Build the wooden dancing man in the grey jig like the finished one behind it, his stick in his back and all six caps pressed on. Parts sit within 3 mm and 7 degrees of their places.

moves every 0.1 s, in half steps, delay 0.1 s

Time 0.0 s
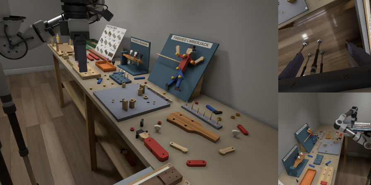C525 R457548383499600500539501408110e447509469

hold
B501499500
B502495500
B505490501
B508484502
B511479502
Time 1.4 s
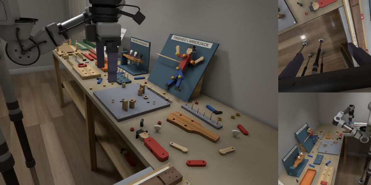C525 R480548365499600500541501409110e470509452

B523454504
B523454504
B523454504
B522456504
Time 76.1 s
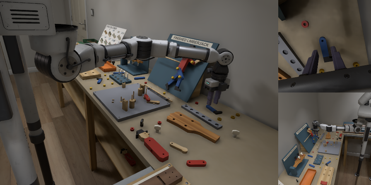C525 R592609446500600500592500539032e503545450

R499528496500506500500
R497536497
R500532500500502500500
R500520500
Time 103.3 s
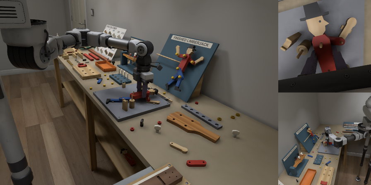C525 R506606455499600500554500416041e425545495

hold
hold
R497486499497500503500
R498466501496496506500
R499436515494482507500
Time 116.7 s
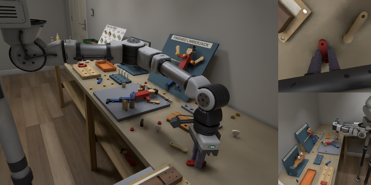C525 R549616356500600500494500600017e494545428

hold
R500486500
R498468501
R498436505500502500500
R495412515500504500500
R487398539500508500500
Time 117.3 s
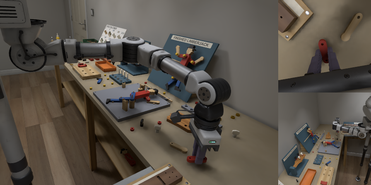C525 R548610357500600500494500600017e494542428

R475404565500514500500e473458567
R464432594501522502500
R458462611501528502500
R455486623501530502500
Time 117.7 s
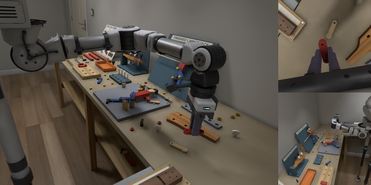C525 R544591368500600499504501600017e489534440

R454496623501530502500
R454502625501530502500
R454502623501530502500
R454502623500530500500
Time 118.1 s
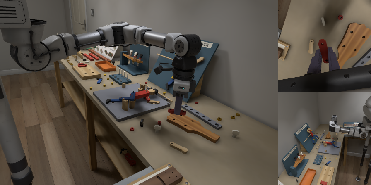C525 R535589393500600499525501597017e477533462

R454502623500530500500
R454502625503530501500
R454500623503530501500e411512565
R454500623501530502500
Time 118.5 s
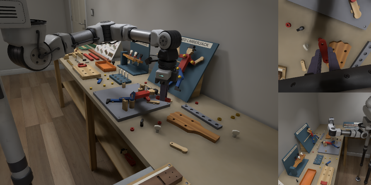C525 R526589418500600499544501590017e459534479

R454500623500528500500
R454500623500528500500
R455502621500530500500
R458502613501528502500
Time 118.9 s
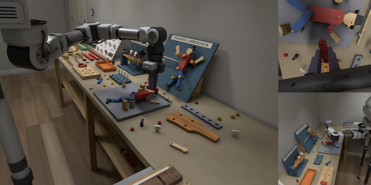C525 R516589442500600499561501579017e439536490

R464506600503524501500
R474510569503518501500
R485516540
R495512515500504500500
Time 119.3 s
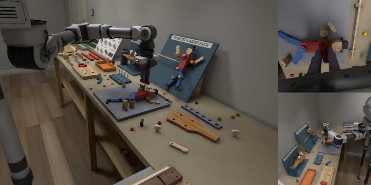C525 R509590462500600499574501567017e425538494

hold
hold
hold
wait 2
R502500499
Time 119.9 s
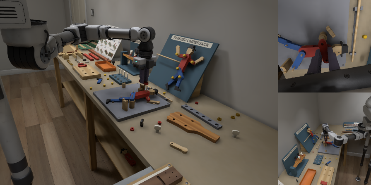C525 R508592464500600499575501566017e423539495

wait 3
R499508498
R499518498
R499526498
R500528500
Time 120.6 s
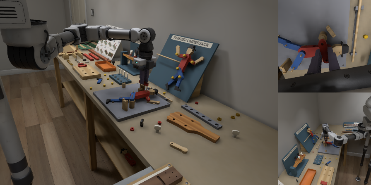C525 R508593463500600499575501566017e424540495

R500528500498500501500
R500526500
R500524500
R500520500
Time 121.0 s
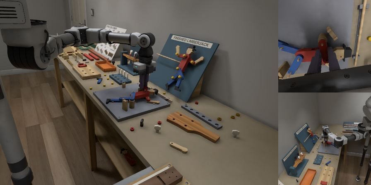C525 R508599463499600498575502566017e424543495

R500512500
hold
hold
R499500498500500500511
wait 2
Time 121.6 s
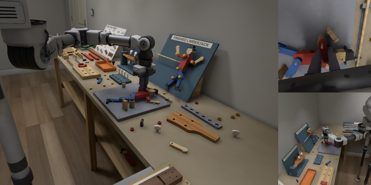C525 R508602463499600499575501566017e424544495

hold
hold
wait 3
R501484502
R496468506500502500500e494488500
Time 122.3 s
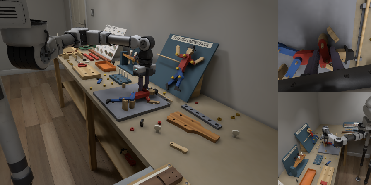C525 R508602463499600499575501566028e424544495

R472448523500510500500e468484505
R442444545502518499500
R414454568502528499500
R397480580501534502504
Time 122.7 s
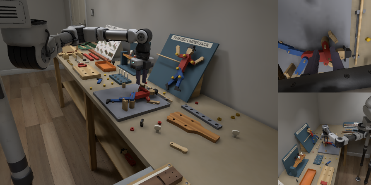C525 R501592469500600499580501560028e412540496

R391492587501536502500
R387500588500536500500
R387500588500536500500
R388500590500536500500e386520474
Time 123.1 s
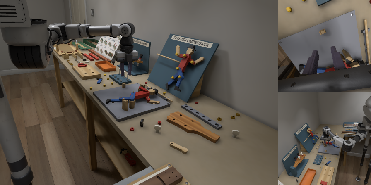C525 R478590486500600499593500538032e386541494

R390500589501536502500
R389504587503536501500
R393514586503536501500
R397534580500534500500
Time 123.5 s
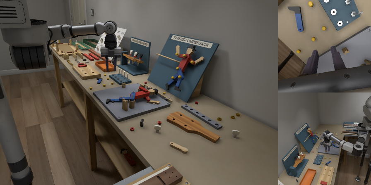C525 R459590502500600500599500517032e371544489

R419566564501528502500
R446586543501518502500
R473578520501510502500
R490554508
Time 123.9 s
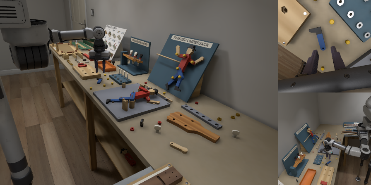C525 R442601515500600500600500498032e359550482

R498528501
hold
hold
hold
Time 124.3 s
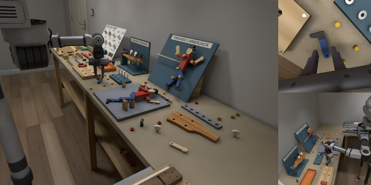C525 R441609516500600500600500496032e358554482

R501512497500498500500
R500524494500496500500e499524496
R500532494497496499500e499526496
R499530498
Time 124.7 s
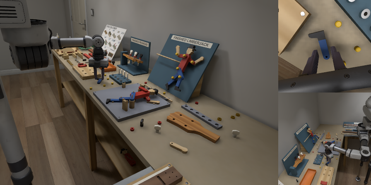C525 R441613515500600499600500498032e358557481

R500520500
hold
hold
R500500500500500500469
hold
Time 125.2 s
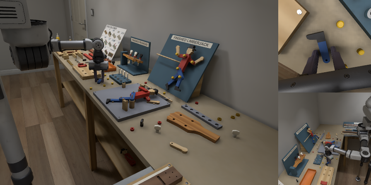C525 R441615515500600499600500498032e357558481

hold
hold
hold
hold
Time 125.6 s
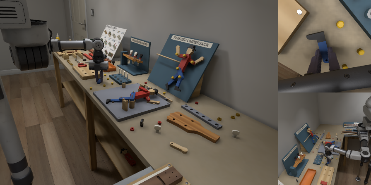C525 R441615515500600499600500498017e357558481

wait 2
R500484500
R502464499
R504432494500496500500
R510406486500488500500
R522396462500472500500
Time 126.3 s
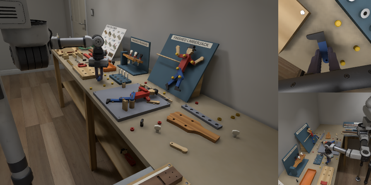C525 R441608514500600499600500499017e358554482

R537404438500452500500
R551438413500434500500
R559472400500422500500e537478520
R563494394498416501500e543492525
